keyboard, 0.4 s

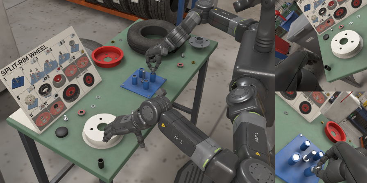R 73 850 1135, 0 100 0, -89 0 46, 0, tips 15 37 124, 16 57 125, 6 44 67, -10 41 59, -21 40 54. L -40 773 632, 0 100 0, 92 0 -39, 96, tips 15 12 123, 21 -106 124, 4 -106 125, -13 -107 122, -28 -104 102. Base. Camera 940, 0 66 75, 100 0 0

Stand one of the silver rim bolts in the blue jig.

R> f5 s2 i1 e3
